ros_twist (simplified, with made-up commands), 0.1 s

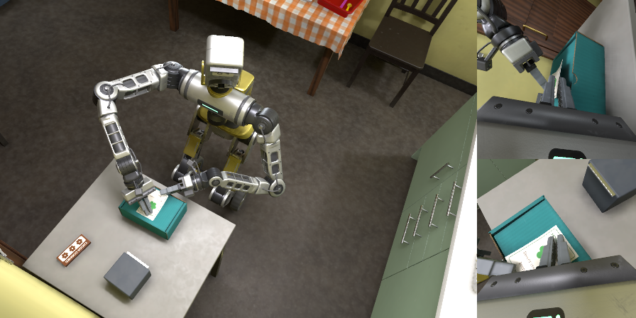R 554 -7 101, 28 54 -80, 92 -39 6, 6. L 461 1 105, 70 -69 -17, -24 -1 -97, 8. Base. Camera 926 419 1435, -49 -15 -86, -47 88 11

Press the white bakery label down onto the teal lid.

right_twist: {linear: {x: -0.001, y: 0.000, z: 0.010}, angular: {x: 0.00, y: 0.00, z: 0.00}}
right_gripper: {position: 0.008}
left_twist: {linear: {x: -0.091, y: 0.088, z: 0.022}, angular: {x: 0.00, y: 0.00, z: 0.00}}
left_gripper: {position: 0.009}
cmd_vel: {linear: {x: 0.000, y: 0.000}, angular: {z: 0.00}}
